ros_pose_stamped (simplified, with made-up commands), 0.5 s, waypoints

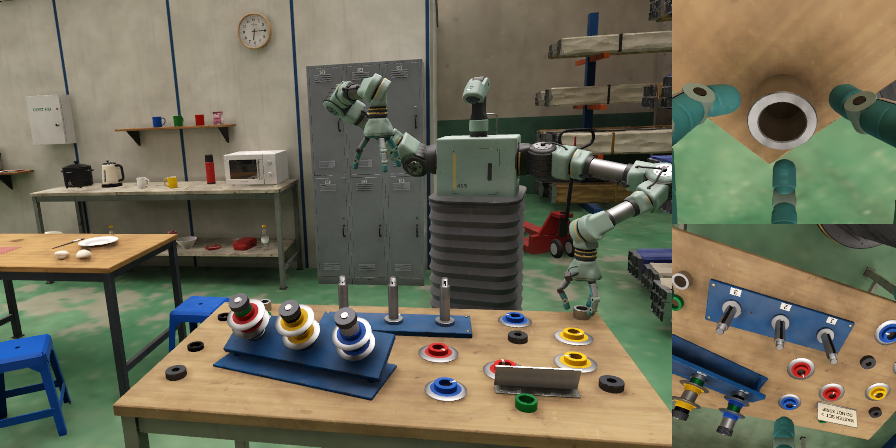R 373 -256 462, 0 0 -100, 0 100 0, 142, tips 0 -82 147, 71 41 147, -71 41 147. L 324 354 33, 0 0 -100, 0 -100 0, 65, tips 0 41 147, 35 -20 147, -35 -20 147. Base. Camera 1970 284 647, -89 -39 -21, -39 92 -5
right_pose: {position: {x: 0.3729, y: -0.2563, z: 0.4625}, orientation: {x: 0.001, y: 1.000, z: 0.000, w: 0.000}}
right_gripper: {position: 0.1421}
right_thumb: {thumb_x: 0.0000, thumb_y: -0.0818, thumb_z: 0.1467}
right_index: {index_x: 0.0707, index_y: 0.0408, index_z: 0.1467}
right_middle: {middle_x: -0.0707, middle_y: 0.0408, middle_z: 0.1467}
left_pose: {position: {x: 0.3238, y: 0.3539, z: 0.0333}, orientation: {x: 1.000, y: 0.000, z: 0.000, w: 0.000}}
left_gripper: {position: 0.0654}
left_thumb: {thumb_x: 0.0000, thumb_y: 0.0412, thumb_z: 0.1468}
left_index: {index_x: 0.0349, index_y: -0.0200, index_z: 0.1469}
left_middle: {middle_x: -0.0354, middle_y: -0.0201, middle_z: 0.1469}
base: {forward: 0.0000, left: 0.0000, turn_left: 0.000}

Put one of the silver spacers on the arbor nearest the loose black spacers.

right_pose: {position: {x: 0.3727, y: -0.2566, z: 0.4625}, orientation: {x: 0.001, y: 1.000, z: 0.001, w: -0.001}}
left_pose: {position: {x: 0.3249, y: 0.3529, z: 0.0226}, orientation: {x: 1.000, y: 0.000, z: -0.001, w: -0.001}}
left_gripper: {position: 0.0269}
left_thumb: {thumb_x: 0.0000, thumb_y: 0.0219, thumb_z: 0.1429}
left_index: {index_x: 0.0136, index_y: -0.0079, index_z: 0.1408}
left_middle: {middle_x: -0.0142, middle_y: -0.0083, middle_z: 0.1410}
